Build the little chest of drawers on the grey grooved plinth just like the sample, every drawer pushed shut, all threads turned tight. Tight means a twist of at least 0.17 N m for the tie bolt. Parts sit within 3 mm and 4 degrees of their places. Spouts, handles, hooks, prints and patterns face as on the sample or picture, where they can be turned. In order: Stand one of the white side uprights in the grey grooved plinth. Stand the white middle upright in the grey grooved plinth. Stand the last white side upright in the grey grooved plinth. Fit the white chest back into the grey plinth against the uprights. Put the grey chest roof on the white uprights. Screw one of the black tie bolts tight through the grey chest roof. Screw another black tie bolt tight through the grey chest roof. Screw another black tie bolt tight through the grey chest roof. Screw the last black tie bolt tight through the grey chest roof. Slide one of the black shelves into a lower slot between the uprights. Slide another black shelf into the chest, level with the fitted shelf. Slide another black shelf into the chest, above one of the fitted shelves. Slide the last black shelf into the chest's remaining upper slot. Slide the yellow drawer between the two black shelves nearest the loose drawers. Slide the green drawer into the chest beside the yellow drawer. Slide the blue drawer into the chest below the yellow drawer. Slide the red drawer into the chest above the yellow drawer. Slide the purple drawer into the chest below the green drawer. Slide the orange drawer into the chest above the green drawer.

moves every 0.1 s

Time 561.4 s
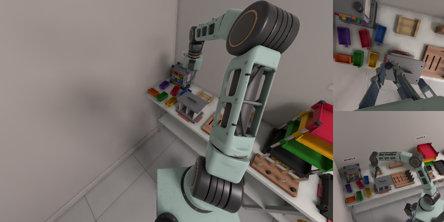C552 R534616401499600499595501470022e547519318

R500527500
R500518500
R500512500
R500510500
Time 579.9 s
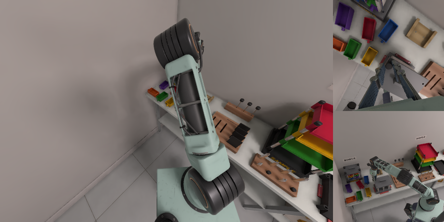C552 R534627401499600500599501513030e506527323

R501500500500443500500
R501500499500441500500
R501500500500440500500
R500500500501440500500
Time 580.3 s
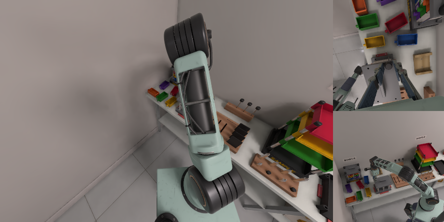C552 R534627401499600499555501584033e512524323

R500500500501440500500
R501500499500440500500
R501500500500441500500
R500500501500440500500
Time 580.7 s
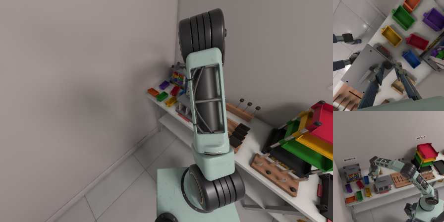C552 R534627400499600499470500595033e519522322

R500500500500440500500
R500500500500441500500
R500500500500440501500
R501500500500441501500
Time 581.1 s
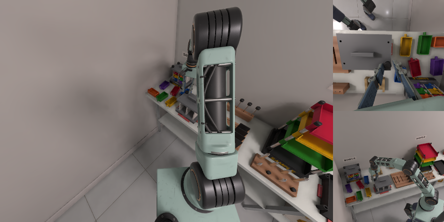C552 R534627401499600499407499536033e526521322

R501500500501440500500
R500500500501441500500
R500500499500441500500
R500500500500441500500
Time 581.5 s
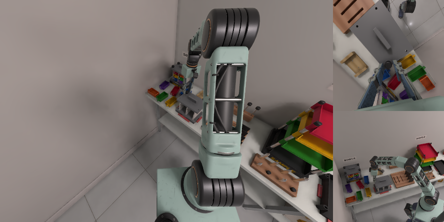C552 R534627400499600500414499450033e532520321

R500500500500440500500
R500500500500441500500
R501501500500440500500
R501501500500440500500
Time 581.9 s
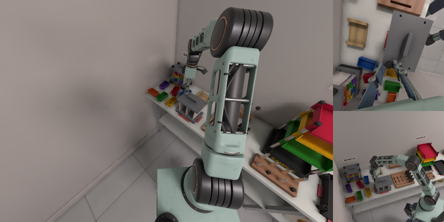C552 R534627401499600499485499401033e539520321

R500500500501440500500
R500500500501441500500
R500500499500441500500
R500500500500440500500
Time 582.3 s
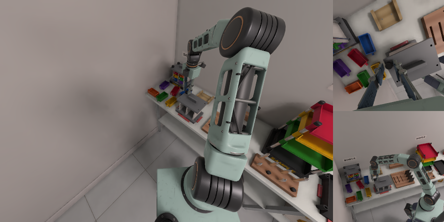C552 R534627400499600500567500426033e545521321

R500500500500445500500
R500500500500465500500
R500500500500488500500
hold
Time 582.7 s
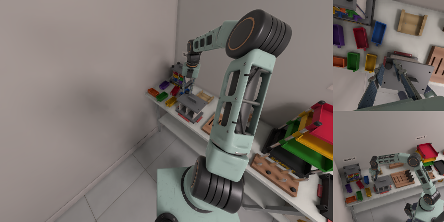C552 R534627400499600500596501471033e549522321

R500500500
R500500500500500501467
hold
R500500500500500500500
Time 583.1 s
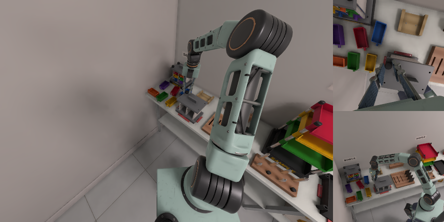C552 R534627400498600500596502471023e550523321

hold
hold
hold
R500500500500503500500
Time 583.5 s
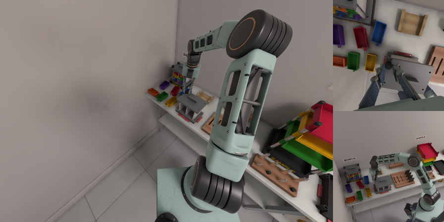C552 R534627400498600500596501471022e550522321

R500500500500517500500
R500500500500533500500
R500500500500546500500
R500500501499554500500
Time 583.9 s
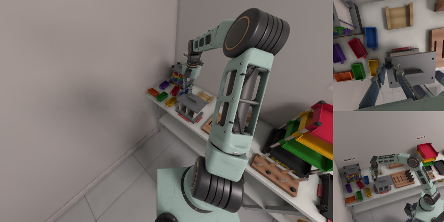C552 R534627400499600500574501433022e546521321

R499500501499557500500
R499500501499559500500
R499500501499558500500
R499500501499558500500
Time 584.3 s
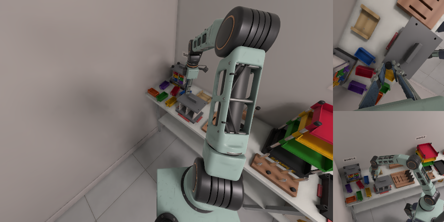C552 R534627400498600500497500400022e540520321

R499500502499558500500
R499500502499554500500e482502502
R499500502499535500500
hold
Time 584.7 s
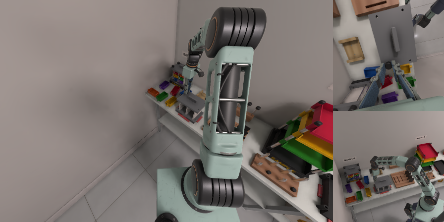C552 R535627400499600500432499427022e534520321

hold
hold
R499500502500516501500
R499500502500535501500
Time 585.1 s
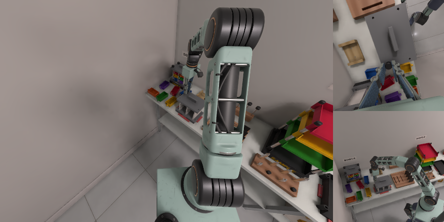C552 R534627400499600499424499435022e533520321

R499500503500548501500
R499500503500553501500
R499500503500557501500
R499500503500558501500
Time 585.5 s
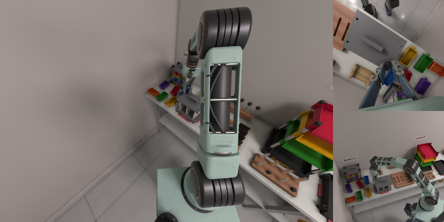C552 R534627400499600499400499507022e528520321

R499500503500558500500
R499500502500558500500
R500500502501558500500
R500500502500555500500
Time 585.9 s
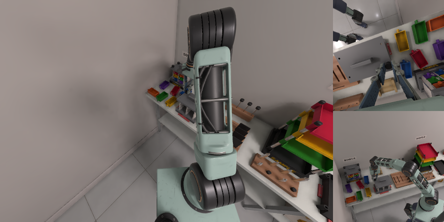C552 R534627400499600499441500581022e522521322

R500500502500534500500
hold
hold
R500500502501501500500
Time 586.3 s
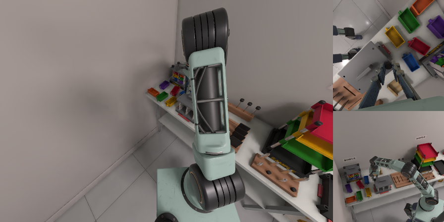C552 R534627400499600499467501594022e519522322

hold
hold
R500500502500517500500
R500500502500534500500
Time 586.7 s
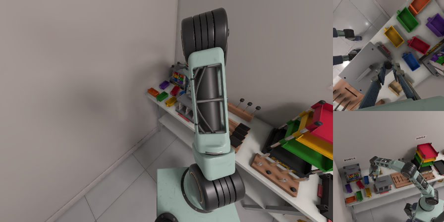C552 R534627400499600499476501597022e519522322

R500500502500547500500
R500500502500555500500
R499500501500558500500
R499500501500559500500
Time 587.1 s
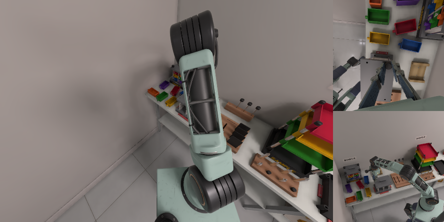C552 R534627400499600499549501587022e513523322

R499500501500560500500
R498500501500560500500e481510504
R499500500499560500500
R499500498499556501500
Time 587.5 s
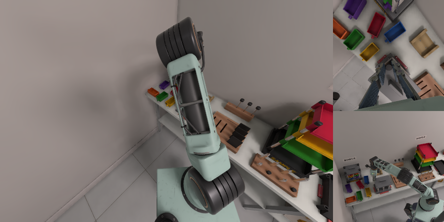C552 R534627401499600500598501520023e506527323

R499500497499536501500
R498500497500515500500
R497500498
hold
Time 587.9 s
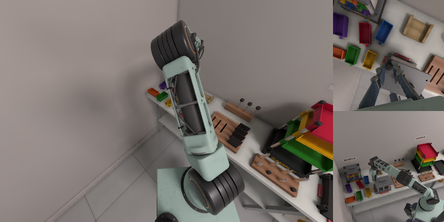C552 R535627401499600501599501489022e504528323

R498500499499501501516
hold
hold
R500501499
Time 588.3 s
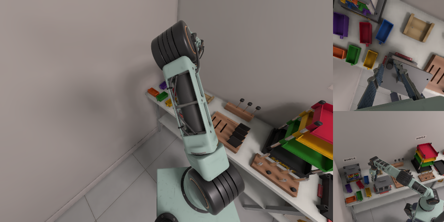C552 R534627401498600500599502488038e504528324

hold
hold
hold
R500500500500484500495
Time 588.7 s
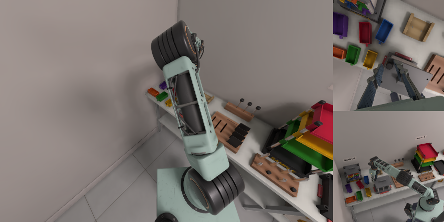C552 R534627401498600500600502490038e504528324

R500500500500466500500
R500500500500454500500
R500500500501448500500
R500500500501445500500
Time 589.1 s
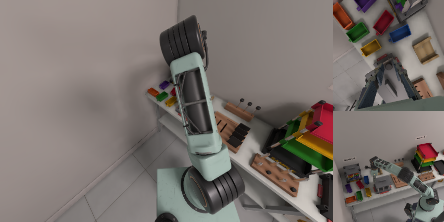C552 R534627401499600500582501558033e509526323

R501499500500445500500
R501499500500445500500
R501500500501444500500
R500500499501444500500
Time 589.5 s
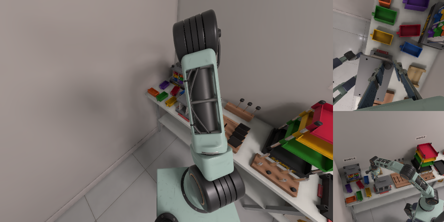C552 R534627401499600500513500599033e515523322

R500500499500444500500
R500500501500444500500
R500500501500445500500
R500500500500445500500
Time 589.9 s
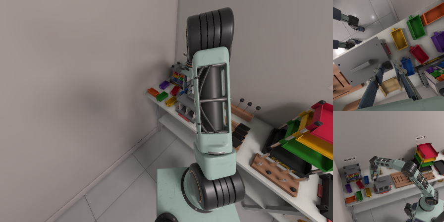C552 R534627401499600499435500576033e522521322

R500500499500448500500
R500500499500467500500
R500500500
hold
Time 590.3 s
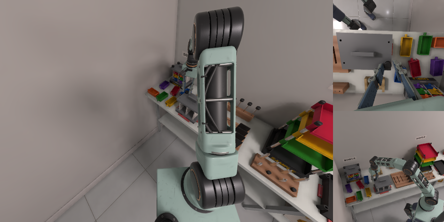C552 R534627401499600499411500545033e525520321

hold
R500500500500500501467
hold
R500500500500500500500
hold
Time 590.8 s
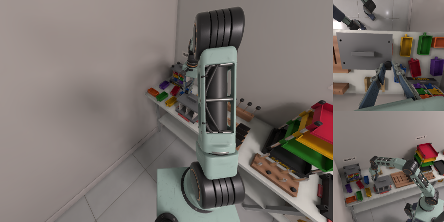C552 R534627400498600499411499545023e525520321

hold
hold
R499500500500502500500
R499500500500514500500
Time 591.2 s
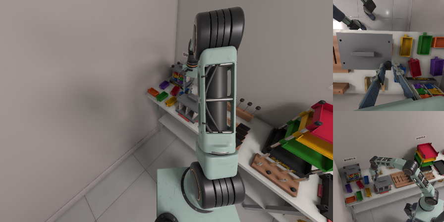C552 R534627400499600499411499545022e525520321

R499500500500529500500
R499500500500541500500
R499500500500548500500
R498500500500552500500e483503502
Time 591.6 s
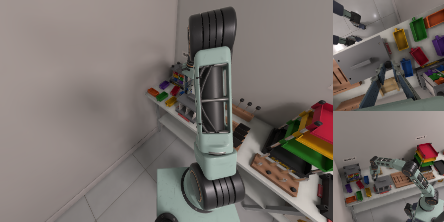C552 R535627400499600499445500583023e522521322

R498500501500552500500
R498500501500552500500
R499500501500549501500
R500500502501532501500
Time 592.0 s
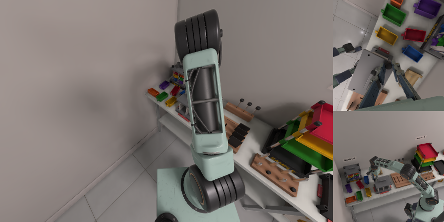C552 R534627400499600499512501599023e516523322

R500500501500514500500
hold
hold
R500500501500501500516
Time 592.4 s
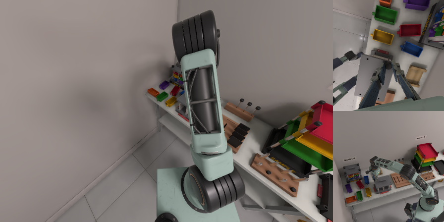C552 R534627400499600499523501597022e515523322

hold
hold
hold
hold
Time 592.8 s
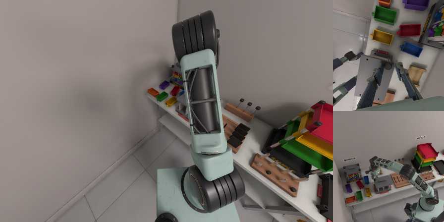C552 R534627400499600499524501597038e515523322

hold
R500491500
R501480499
R507467497501498500500
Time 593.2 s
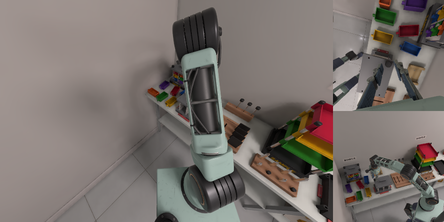C552 R535622400499600499524501597038e515522321

R515463495500494500500
R532475490500489500500
R546494485500484500500
R552503483500481500500
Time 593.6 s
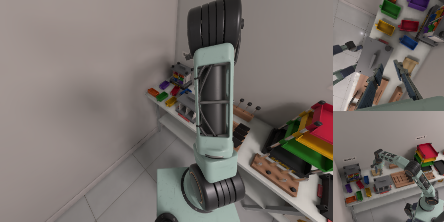C552 R550614395499600500505500600038e522517317

R553504482499481500500
R553504483499481500500
R553504483500481500500
R553503482500482499500
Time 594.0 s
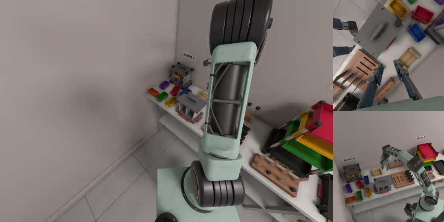C552 R573615388498600499477500597038e533515316

R553503482500481499500
R552503483500481500500
R553504483500481500500
R552504482500481499500
